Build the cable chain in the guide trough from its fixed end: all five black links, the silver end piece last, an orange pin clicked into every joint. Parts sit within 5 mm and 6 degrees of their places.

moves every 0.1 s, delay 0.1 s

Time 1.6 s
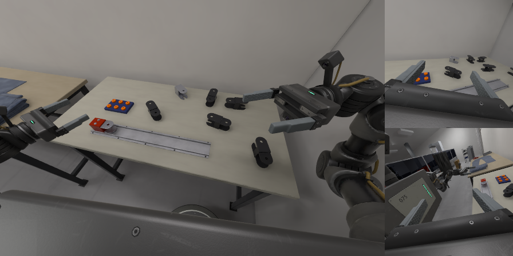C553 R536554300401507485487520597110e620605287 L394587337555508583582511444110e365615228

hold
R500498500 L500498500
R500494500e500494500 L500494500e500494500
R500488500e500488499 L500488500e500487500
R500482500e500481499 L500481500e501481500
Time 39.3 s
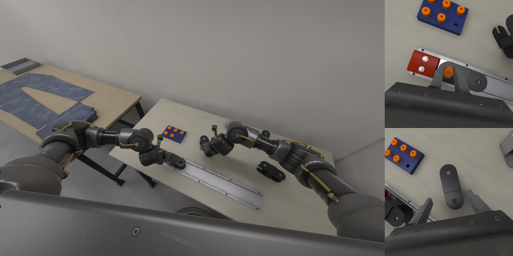C553 R524669345484587547594500533082e597611298 L466674334515588546595500469025e394600315

R506500506500498500500 L500500500
R506500505 L500500500499500500515
R504499503500499500500 L500500500500500500500
hold
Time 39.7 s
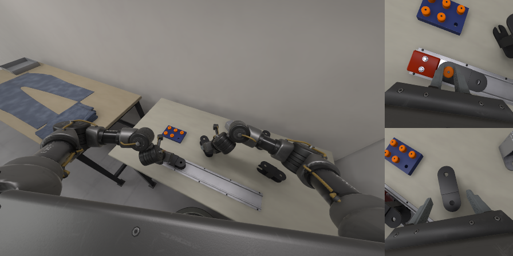C553 R526669346483587546594500535082e599611297 L466674333514588545595500469028e395600315

hold
hold
hold
L500499499
L500493499
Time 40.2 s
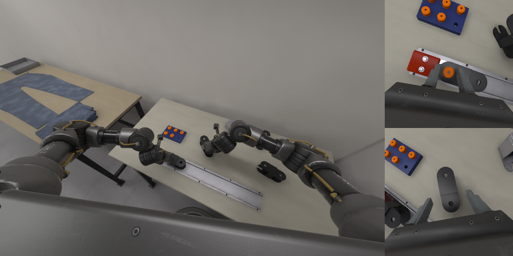C553 R526669346483587546594500535082e599610297 L466674333514588545595500469040e394600315

L500486502
L500478513500499500500e507479516
L499475526500498500500e506468520
L497480541500497500500e501470514
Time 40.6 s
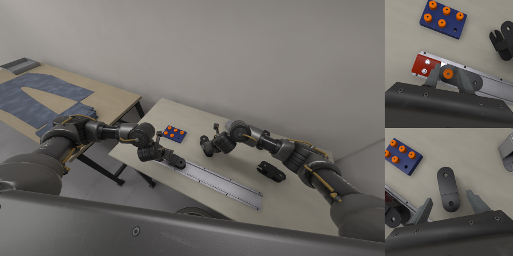C553 R526669346483587546594500535082e599610297 L466668336514588545595500470040e396596318

L496490550499496500500e497482506
L496501554499496500500e497497500
L496509553500497500500
L498519547501497500500
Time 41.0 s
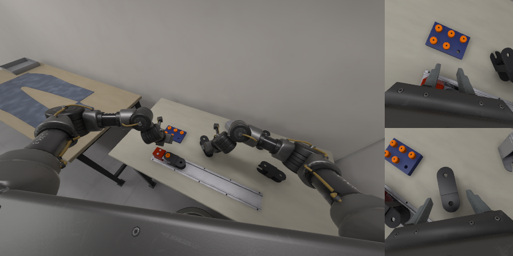C553 R526669346483587546594500535082e599610297 L465665356512589545597500475040e396588322

L501524539501497500500
L502524525
L502518514
L501510504
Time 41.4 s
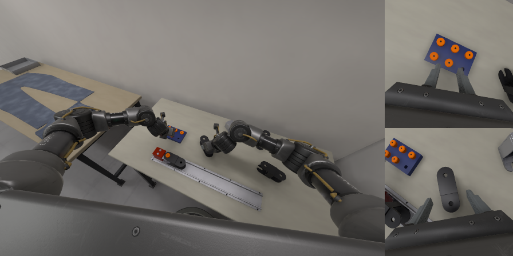C553 R526669346483587546594500535082e599610297 L465673370510588545598500478040e399591321

hold
L499500500
hold
hold
R499507503
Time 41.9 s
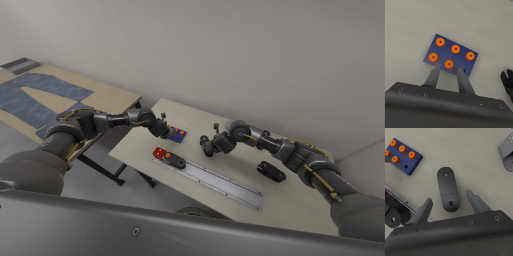C553 R526669346483587546594500535082e599610297 L465675371510588546597500478040e400593321

R497515507
R494527512
R493534516
R495532515
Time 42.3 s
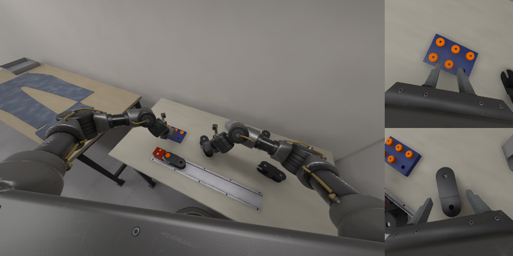C553 R525674349483587546594500535082e598612296 L465675371510588546597500478040e400593321

R496523511
R498513506
R499506503
R500502501
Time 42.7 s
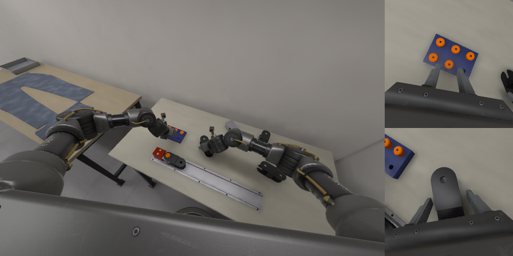C553 R523684354483587546594500535082e595614296 L465675370510588546597500478040e400593321

hold
hold
R500500500500500500460
R500500500500500500460
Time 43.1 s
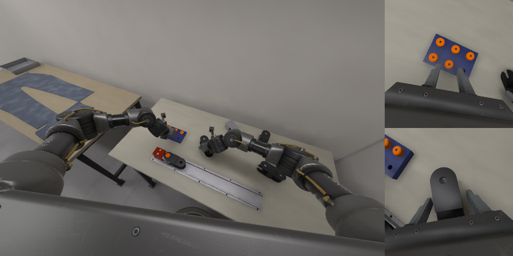C553 R523685354483587546594500535082e594614296 L465675370510588546597500478040e400593321

R500500499500500500461
hold
hold
R500500500
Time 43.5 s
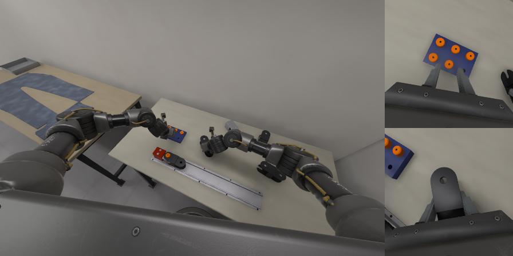C553 R523685354483587546594500535052e594614296 L465675371510588546597500478040e400593321

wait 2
R500493500
R499484499500499500500
R497474492500493500500
R494469482500486500500
R490471469500482500500
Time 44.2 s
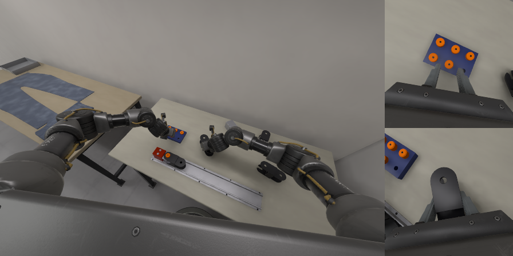C553 R522680353481587546592500538052e596613296 L465675370510588546597500478040e400593321

R487478459500480500500
R486486454499480500500
R485490452499479500500
R484494451499479500500
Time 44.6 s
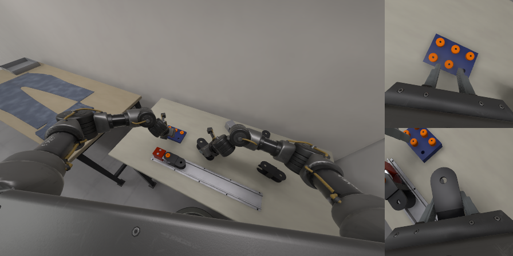C553 R518670338470587539579500561052e601610297 L465675371510588546597500478040e400593321

R483499451500479500500
R482508454500479500500
R482518460499480500500
R485527474499483500500
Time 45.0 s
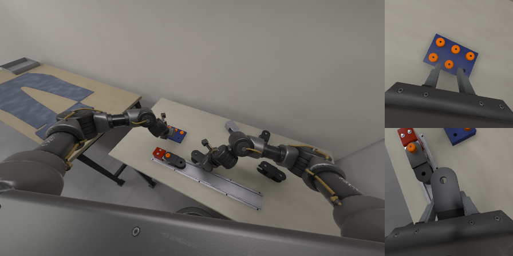C553 R511670319460587529559500581052e602612294 L465675371510588546597500478040e400593321

R488532488500487500500
R493527498500493500500
R496519500
R498510501
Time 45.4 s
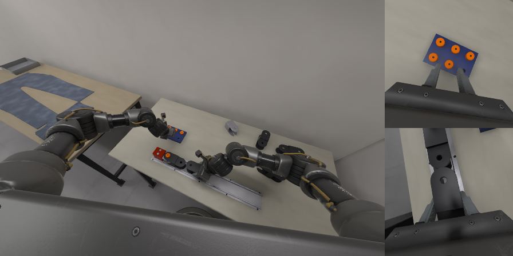C553 R506681312456587521542500591052e600618289 L465675370510588546597500478040e400593321

R499506500
R499503501
hold
hold
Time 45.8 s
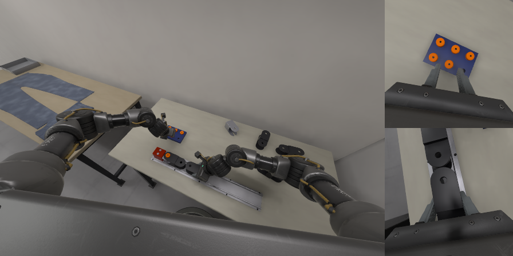C553 R505684313455587521542500591052e600620288 L465675371510588546597500478040e400593322

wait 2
R498501501
R495501502
R494501502
R494501503500499500500
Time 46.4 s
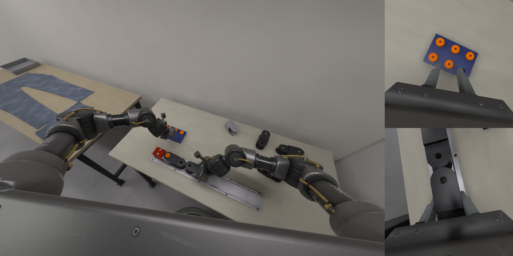C553 R504684313455587521543500590052e599620289 L465675371510588546597500478040e400593322

R494501503 L500500500
R494501503
R494501502
R494501503
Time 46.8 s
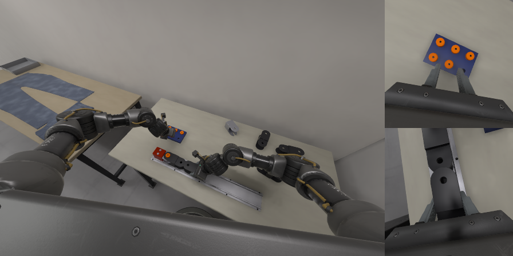C553 R502684314455587520542500591052e597620290 L465675371510588546597500478040e400593322

R494501503
R494501503
R494501502
R495501502
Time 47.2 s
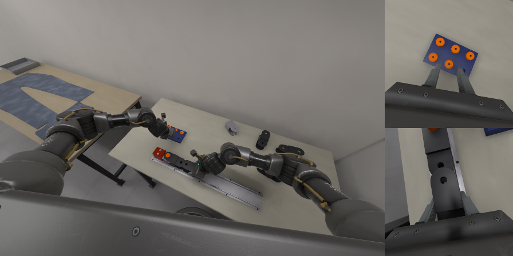C553 R500684315455587520542500591052e594620291 L465675371510588546597500478040e400593321

R495501503
R494501503
R493501503
R494501503
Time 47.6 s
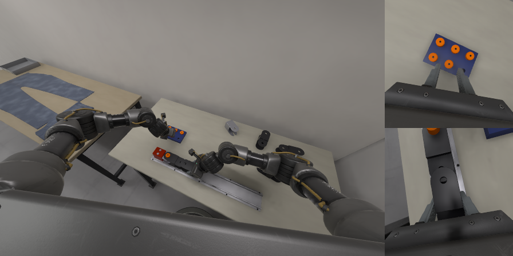C553 R498684317455587520542500591052e592620292 L465675371510588546597500478040e400593322

R494501503
R494501502
R494501502
R494501503
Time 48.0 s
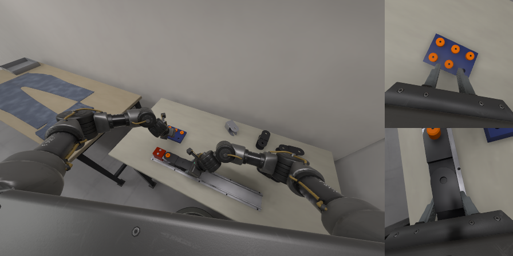C553 R495684318455587520542500591052e589620293 L465675371510588546597500478040e400593321

R494501503
R494501503
R494501503
hold
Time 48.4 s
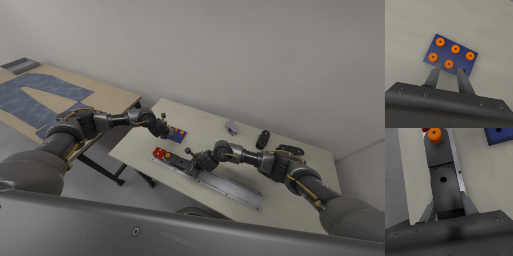C553 R493684319455587520542500591052e587620294 L465675371510588546597500478040e400593321

R498501501
hold
hold
R499501501500500500522 L500505503
R500500500 L501510505
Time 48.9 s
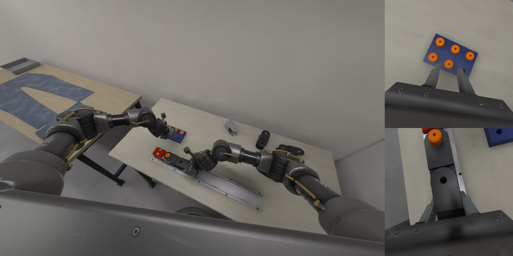C553 R492684319455587520542500591052e586620294 L465675371510588546597500478040e400593322

L502516508
L503519511
L503518509
L502514506
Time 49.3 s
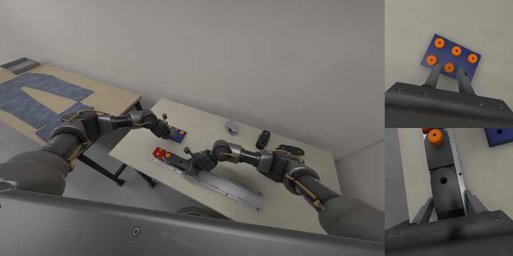C553 R492684319455587520542500591074e586620294 L466681374510588546597500478040e403595321

L500508504
L501505502
hold
hold
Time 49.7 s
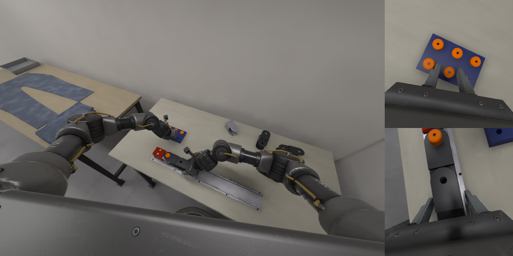C553 R492684319455587520542500591074e586620294 L466685376510588546597500478040e405597321

L500500500500499500500
L500500500500499500474
hold
hold
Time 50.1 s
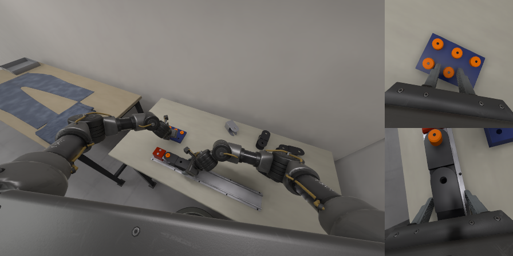C553 R492684319455587520542500591074e586620294 L467685376510588546598500478036e405598321

hold
hold
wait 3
R500493500 L500493500
R500484500500501500500 L500486499
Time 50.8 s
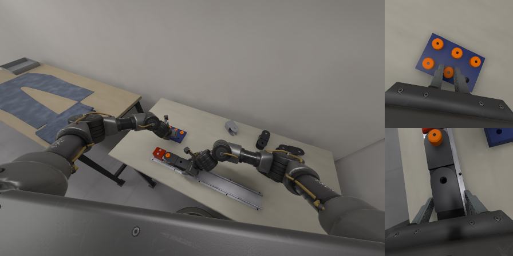C553 R492684319455587520542500591074e586620294 L467685376510588546598500478024e405598321

R501470501500503500500 L503475491500502500500
R504460502500505500508 L506469481500503500500
R516460506500511500500 L510469468500503500500
R529468510500517500500 L513477457500503500500
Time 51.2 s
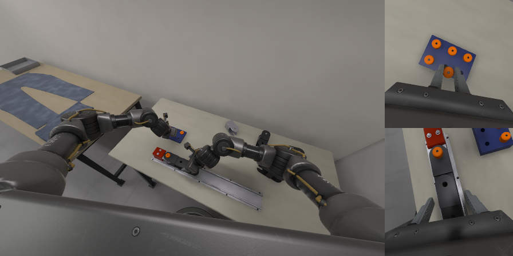C553 R494671319456587523546500589079e587616297 L468675371511588546597500476024e402594322

R541481513500520500500 L515485450500504501500e502498502
R547490515500520500500 L516489448499504501500
R549497516500520500500 L516491448499503500500
R548500516500520500500 L517492447499503500500e523500510
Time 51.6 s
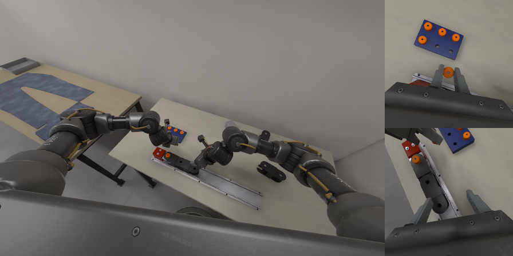C553 R510664325463587534568500573082e595611298 L474669351514588545596500471024e402593322

R548502515500520499500 L516493447500504500500e536487518
R549502515500520499500 L516493447500504501500e552477526
R549503515500519500500 L515496451500503501500e564475526
R549503515500520500500 L513500457499503501500e569478518
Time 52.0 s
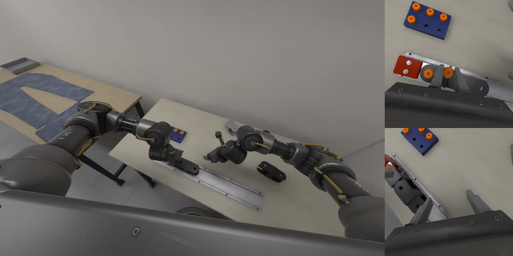C553 R529665331475587542586500552082e608609294 L480666330517588545594499466024e415590328

R549503514500520500500 L509506469e555486511
R548502515501520500500 L504509481499501501500e537492504
R547502514500520499500 L501509491e520495501
R547502514500520499500 L499506497e508495501
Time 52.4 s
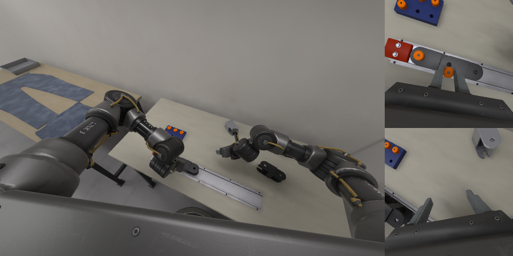C553 R548666337487587548596500526082e617606289 L483668319517588544593500464024e435583333

R548502514500519500500
R550503514501520500500
R549502513501520500500 L501500499
R549501513500520500500
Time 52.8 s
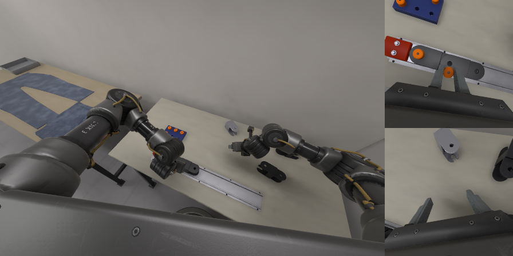C553 R568667343500587550600500499082e625604284 L483669319517589543593500464024e438582334

R548501513500520500500
R548501514500520499500
R548503513500519499500
R548502513500519500500
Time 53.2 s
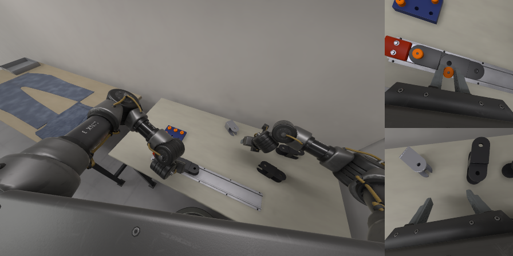C553 R588668348514587548596500472082e630601281 L483669319517588543593500464024e438582334

R547502511501519500500 L500500500
R543501510501518499500
R532501508500514499500
R520500506500508500500
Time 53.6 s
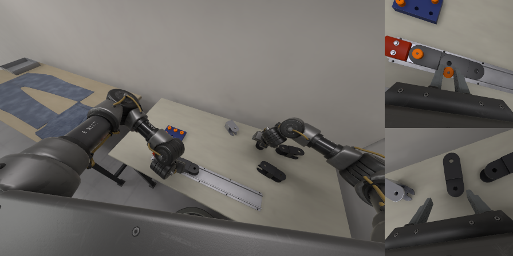C553 R606668353526586543586500448082e632599279 L483669319517589543593500464024e438582334

R509500502500504500500
hold
hold
L502500506e498494501
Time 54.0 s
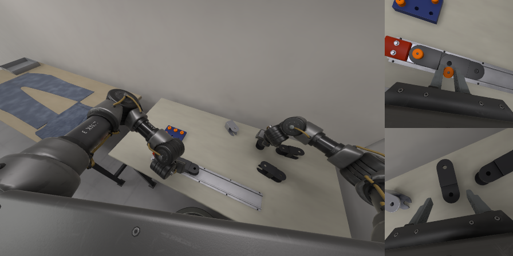C553 R609669354528587541583500444082e633598280 L483669319517589543593500464024e438582334

L504501511e493493502
L506502514
L505502512
L503503507
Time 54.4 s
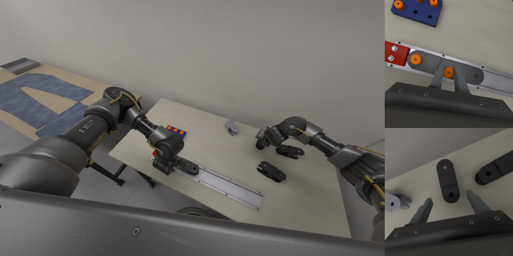C553 R609669353528587541583500444082e632598280 L485670323516589543593500464024e436581334

R500500500 L501504502
L500506500
L500507500
L500508500
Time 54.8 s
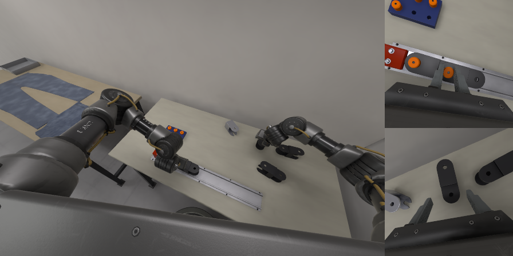C553 R609669354528587541583500444082e632598280 L486672324517589543593500464024e433582334

L499510500
L499511500
L499511500500500500500
L499509500
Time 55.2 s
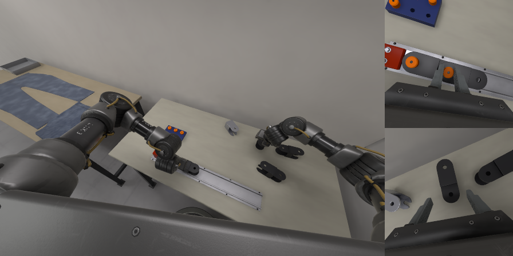C553 R609669354528586541583500444082e632598280 L486674325517588544593500464025e431584333

hold
hold
R504500506500499500500 L500504500
R508500510 L501501500
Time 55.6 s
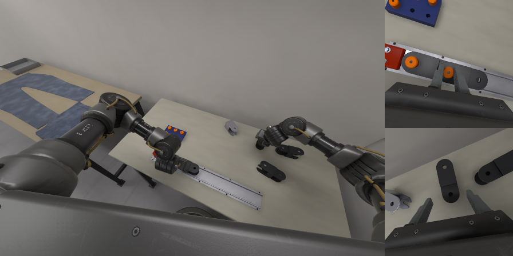C553 R609669354528587542583500444082e632598280 L485674325517588545593500464024e430585333

R511500512500499500500 L501500500
R510500510501498499500 L501500500500500500515
R507499506 L500500499500500500500
hold
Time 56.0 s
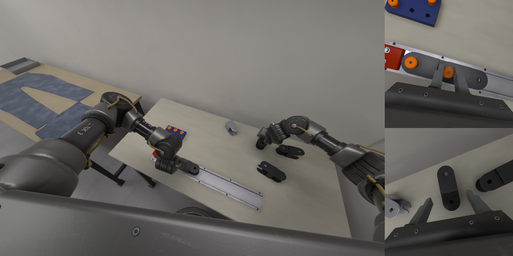C553 R613669358528586543584500446082e633597280 L486674324517588544593500464027e432585333

hold
hold
hold
L500499500
L500493500
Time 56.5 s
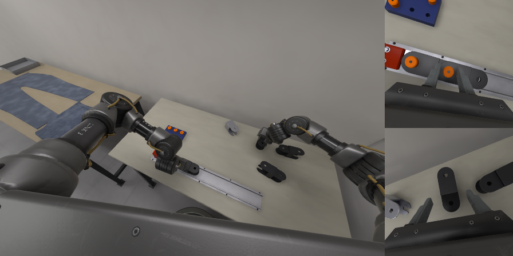C553 R614668358528586543584500446082e634597279 L486674324517588544593500464039e432585333

L500485503
L498478516500502500500
L495475531500503500500
L492481545500503500500
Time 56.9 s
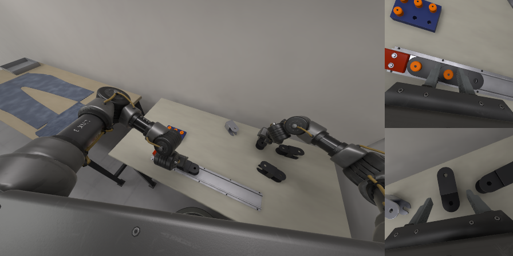C553 R614669358528586543584500446082e633597280 L485667328518588544593500462039e431580334

L490489553500503500500e456482497
L490496558500504500500e461487495
L491499558500504499500e471491494
R501501500 L493504558501504499500e481495496
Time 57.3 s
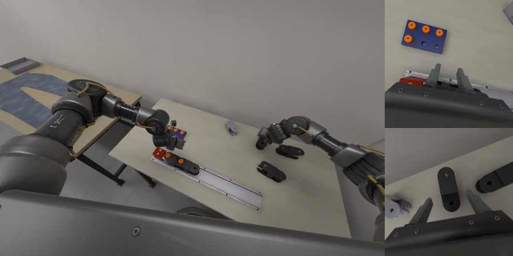C553 R614668358528586543584500446082e634597279 L482664349519588543591500458039e416573333

L494509557501504499500e491501497
L497518551501504500500
L501525544500503500500
L504525530500502499500
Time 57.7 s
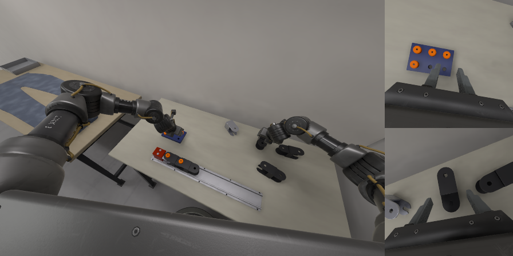C553 R614669358528586543584500446082e634597279 L480668371522588542589500454039e411573332

L504520516
L503511505501501500500
hold
hold
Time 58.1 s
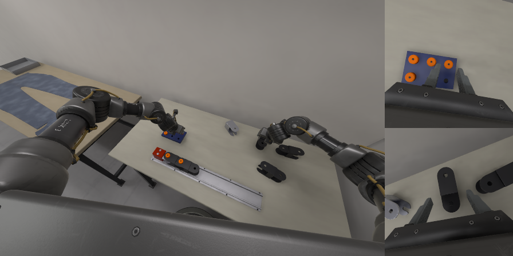C553 R614669358528586543584500446082e633597279 L481675377523588542588500452039e415578332

hold
hold
R502507503
R505515507
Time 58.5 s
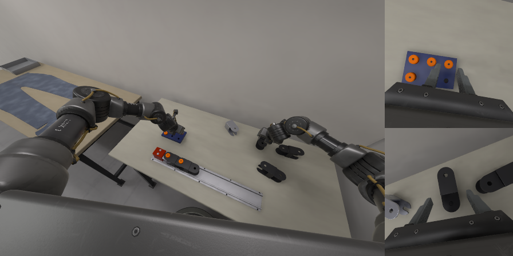C553 R614669358528586543584500446082e634597279 L481675377523588542588500452039e415578332

R507527511
R509533515
R509531514
R508523511
